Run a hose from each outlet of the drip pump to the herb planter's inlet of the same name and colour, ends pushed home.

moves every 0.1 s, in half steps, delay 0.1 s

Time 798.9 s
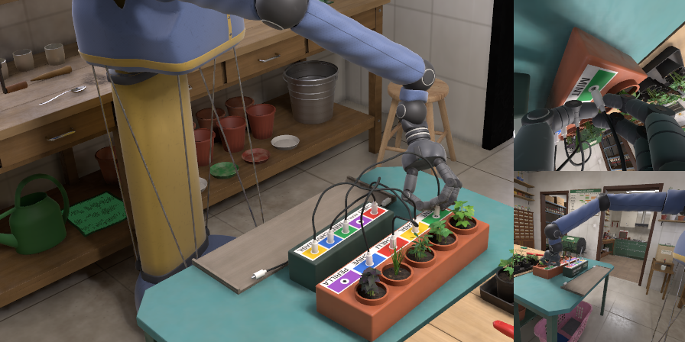C529 R591752643511567426589461478000t500487658i515514663m485500656e503626677

Rt500520487i500475486m500492495
Rt500522485i500474484m500490493
Ri500473484
hold
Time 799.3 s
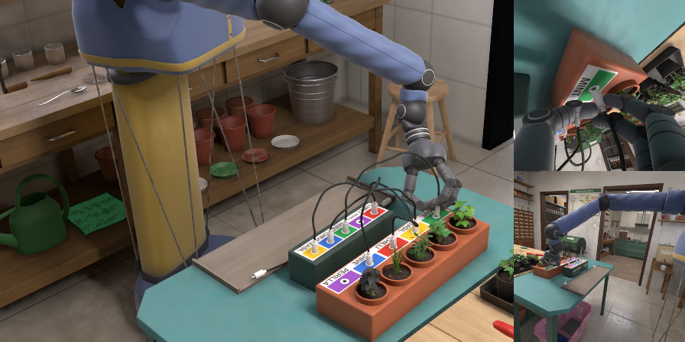C529 R591753643511567426589461478000t500488658i515514663m485499656e503626677

hold
R497506503
R498510505
R498510505
hold
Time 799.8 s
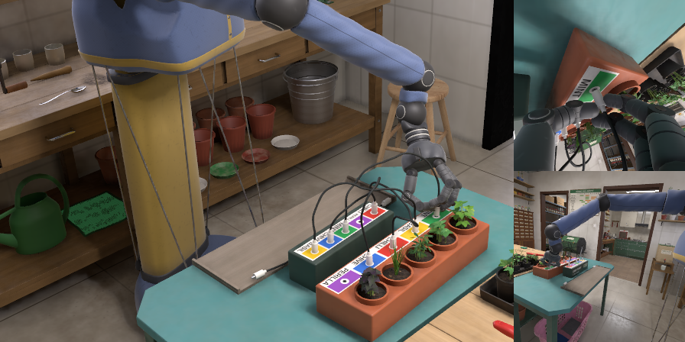C529 R591753643511566426589460478000t500489658i515514663m485499656e503627677

hold
R498510505
R498514505
hold
hold
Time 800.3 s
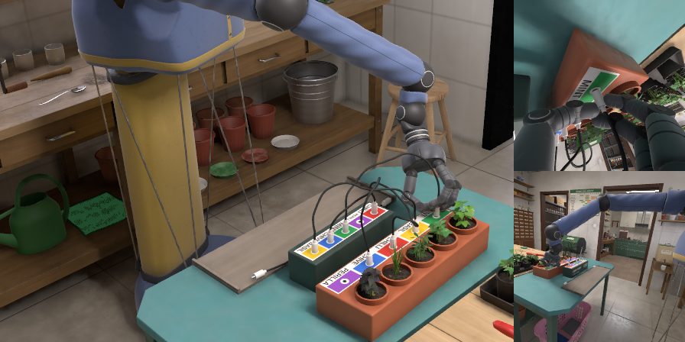C529 R591754643511567426589460478000t500489658i515515663m485499656e503628677

hold
R498506505
Ri500476486
R497500503t500515490i500478488m500496497
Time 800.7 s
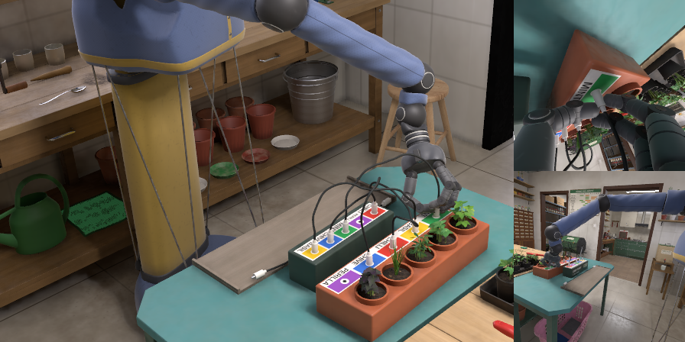C529 R591754643511567426589460478000t500489658i515515663m485499656e503628677

R499496503t500505496i500489493m500506501
Rt500490501i500504497m500520504
R499496503t500488502i500506497m500521504
Rt500488502i500507497
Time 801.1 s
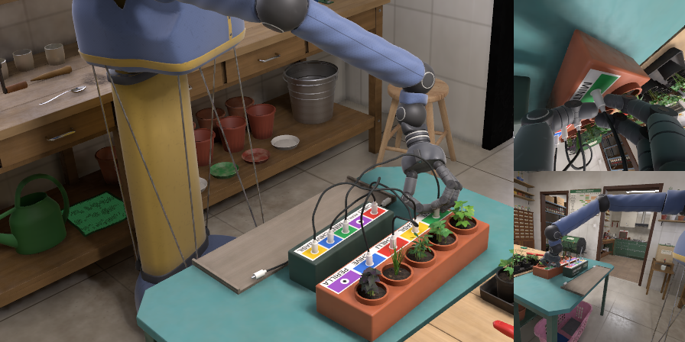C529 R591754643511567426589461478015t500480659i515518660m485516660e503628677

Rt500494500
Rt500499499i500502500
Ri500499500
hold
Rt500499500i500501500m500502500
R499494504
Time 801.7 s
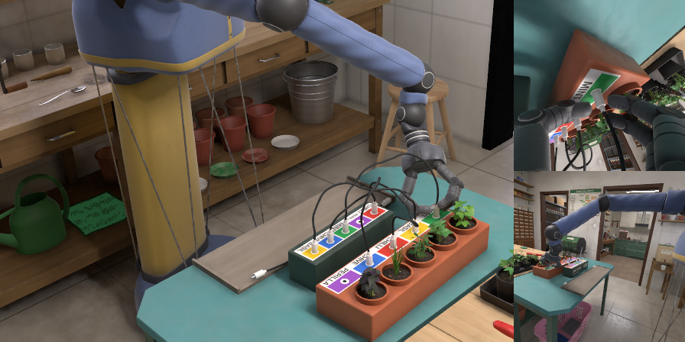C529 R591754643511567426589461478022t500477658i515521660m485521660e503627677

R499492509
R497486522
R496480537
R510476554e524494519
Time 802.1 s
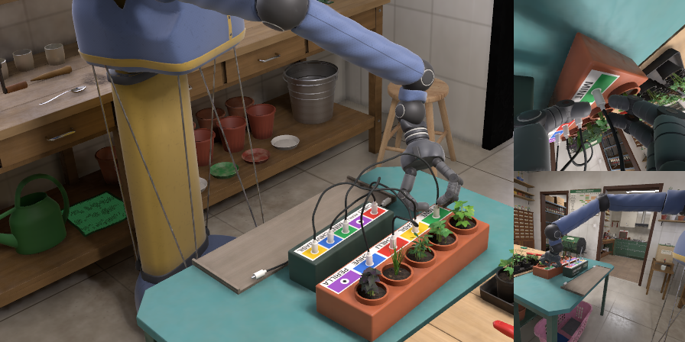C529 R591752647511567426589461478024t500476658i515522660m485523661e503626677

R528476567t500501500m500499499e539498537
R542476576i500499500e549504548
R548478574i500500501e548510553
R549480574t500503499i500498499m500498499e548512557
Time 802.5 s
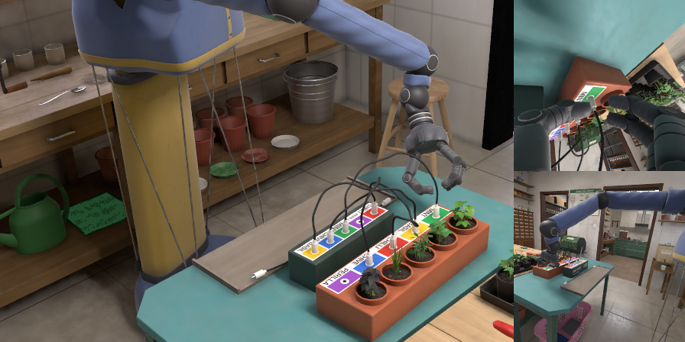C529 R599748662511567426589461478023t500477658i515522660m485522660e512625686

R546480569t500499500i500500501m500499500e544510552
R527488546t500503499i500497499m500497499e530508536
R508492516t500499500i500499500m500500501
hold
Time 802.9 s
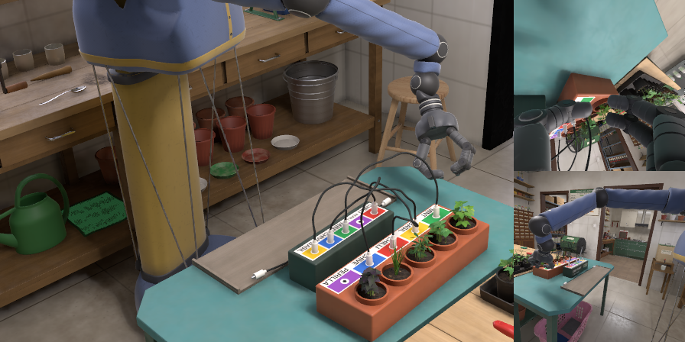C529 R605745671511567426589461478019t500479658i515520660m485520659e517625694

Rt500499501
hold
R499498504
R498496505
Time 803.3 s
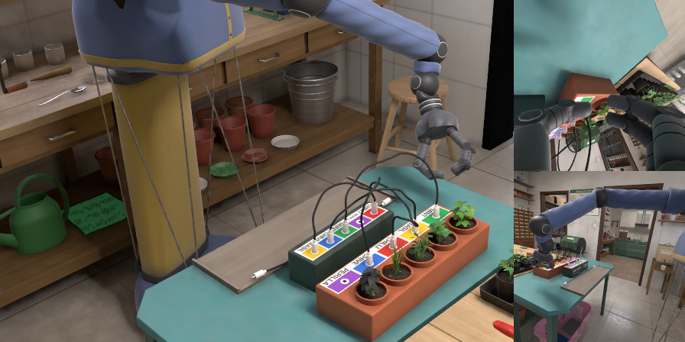C529 R605745671511567426589461478021t500477659i515520660m485521660e518625694

R480472522504492499500
R458442543508484499500
R438426552513480500500e450406448
R424432556515478501500e444400450
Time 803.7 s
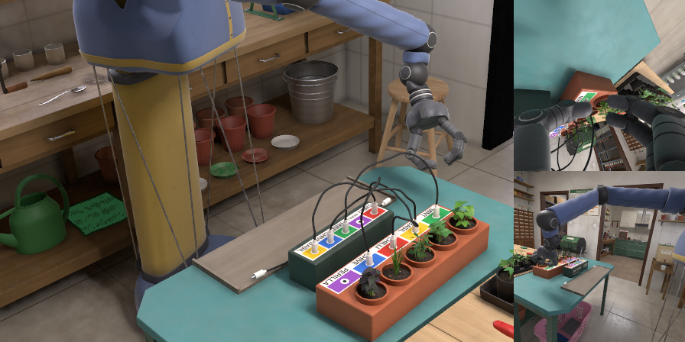C529 R597736678519570431591461485021t500477659i515520660m485521660e510613686

R412448557520480502500e429424438
R399470555523482505500e414456424
R397486545524484507500e409476424
R400496535521486505500e411494428
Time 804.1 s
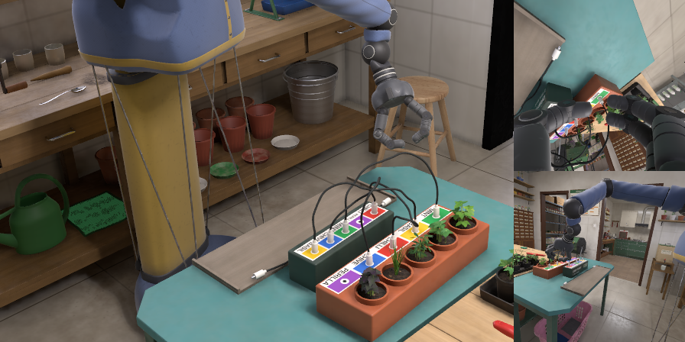C529 R577729689526579445593464493021t500477659i515520660m485521660e494600671

R401502531521488505500e403516424
R389504522524492507500
R379508507525496506500
R379510488525502504500
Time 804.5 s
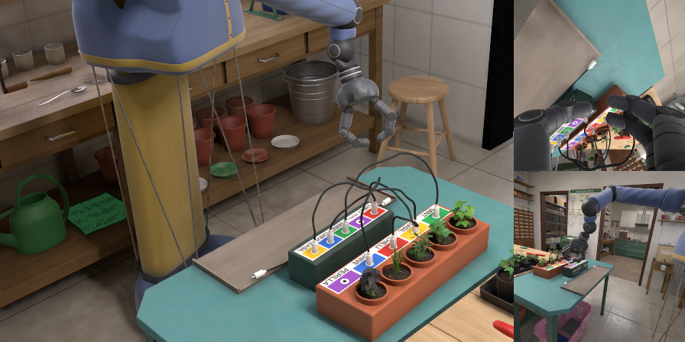C529 R551731693527589463595468492021t500477659i515520660m485521660e470602655

R380514468523508505500e352522429
R389516450523514505500e347520440
R393518438521518505500e342522448
R398520428518522504500e347528458
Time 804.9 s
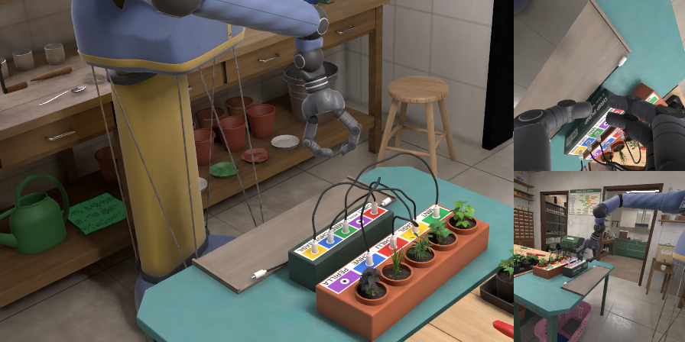C529 R529735683522594473594473480021t500477659i515520660m485521660e439606642

R404518420518524504500e349528469
R407518416517524505500e352528478
R407520418516524503500e360530488
R409518418516524503500e369530495
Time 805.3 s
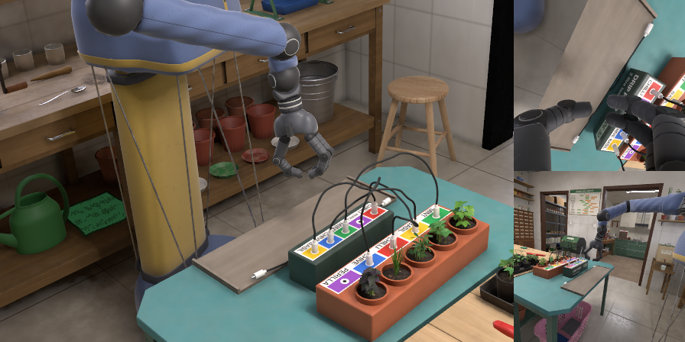C529 R509740665515597482589479460021t500477659i515520660m485521660e408612637

R412518414514524504500e382526502
R421522414511524502500e398524506
R431526412509522501500e416524508
R442528408505520502500e437522507
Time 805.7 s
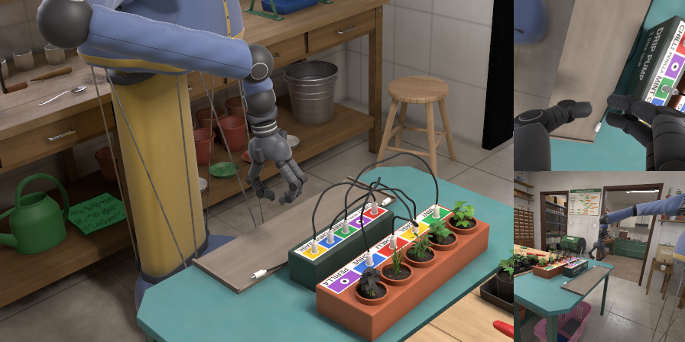C529 R491746646511599490581485443021t500477659i515520660m485521660e385617638

R452532407503520501500e458518506
R461534408500518500500
R469536411498516501500
R480548433498512501500
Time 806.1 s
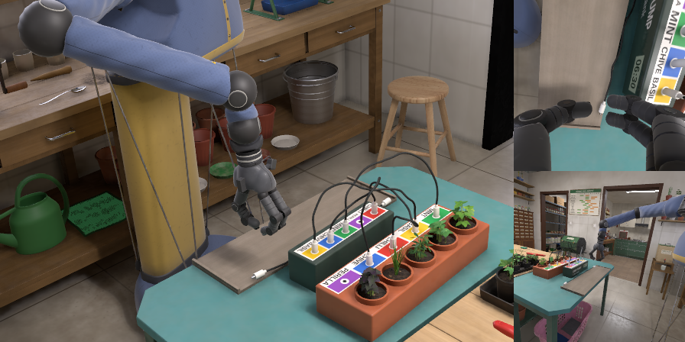C529 R482755623509599490572487432021t500477659i515520660m485521660e377621639

R494554458498508501500
R500532483
R501506497497500499500
hold
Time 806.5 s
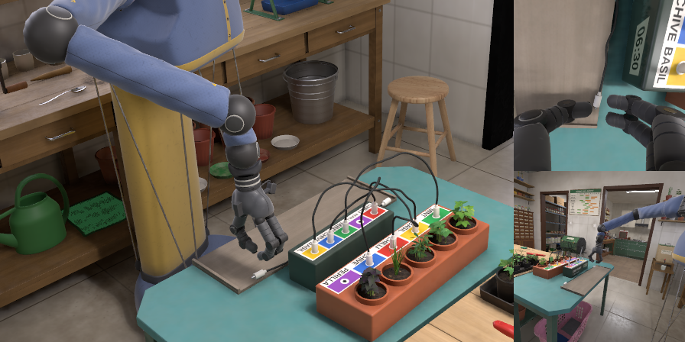C529 R481762619508599490570487430021t500477659i515520660m485521660e380623639

hold
hold
hold
R501498504
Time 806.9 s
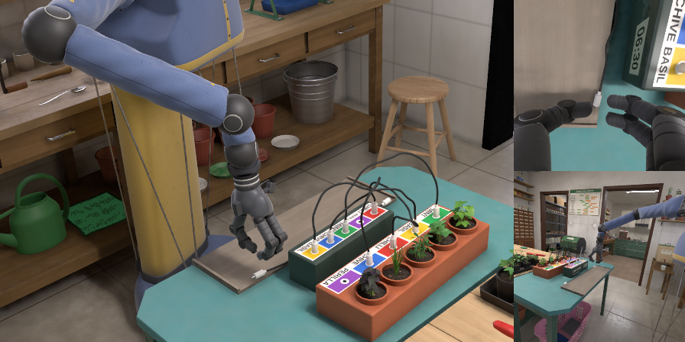C529 R481762619509599489570486430021t500477659i515520660m485521660e379623639

R501498504
hold
hold
R500516500500506500500
R501536497500512500500
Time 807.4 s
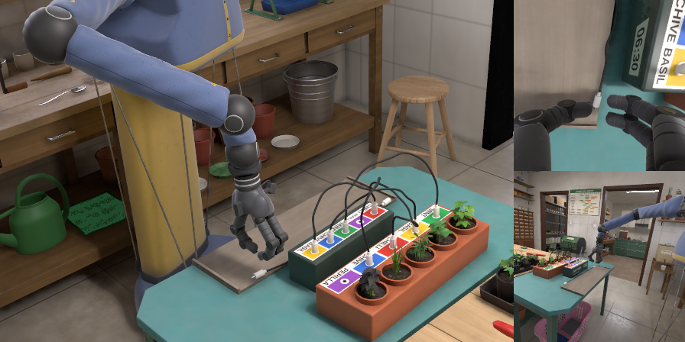C529 R482763619509599489569486429021t500477659i515520660m485521660e381624638

R501542497500514500500
R500536500499510498500
R501526502499506498500
R497518503
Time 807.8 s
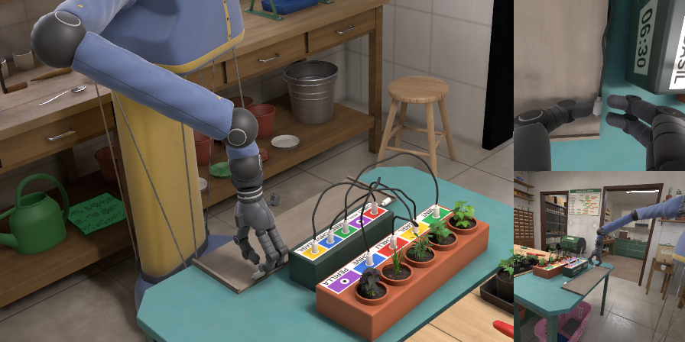C529 R482771618508599489564486424021t500477659i515520660m485521660e384627638

R499514503
R499514503
R499508503
hold
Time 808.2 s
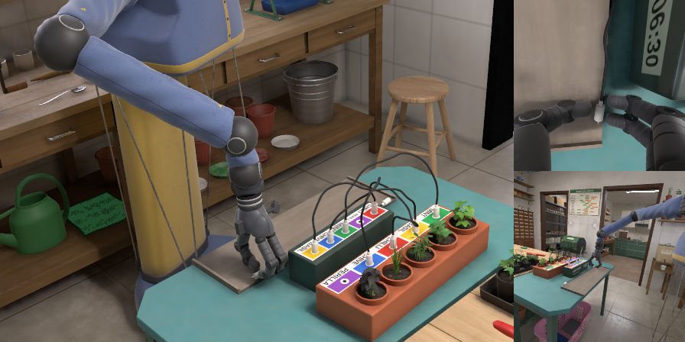C529 R482775619508599489563486424021t500477659i515520660m485521660e385629638

hold
hold
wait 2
R498496501
hold
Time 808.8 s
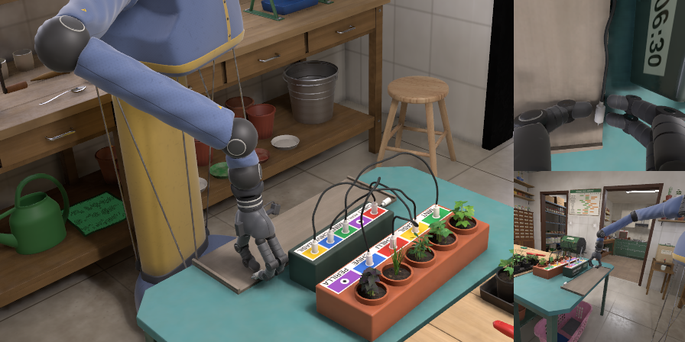C529 R482775618508599489563486424021t500477659i515520660m485521660e385629638

hold
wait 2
Rt500505500i500496501m500495500e501514502
hold
Rt500505500i500495500m500494500
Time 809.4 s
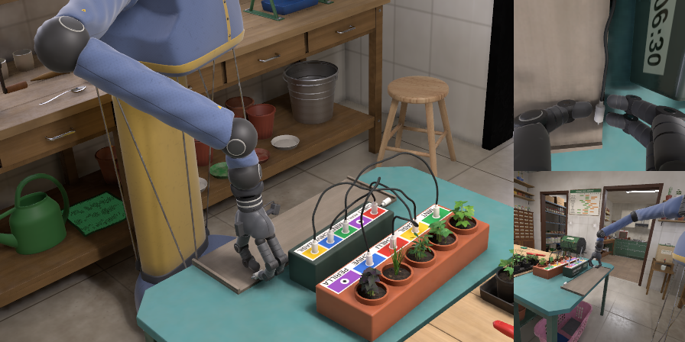C529 R482775618508599489563486424017t500480659i515519660m485519661e384630638

Rt500504500i500494500m500494500
Rt500503500i500494500m500494500
Rt500503500i500495500m500494500
Rt500498499i500494499m500500499
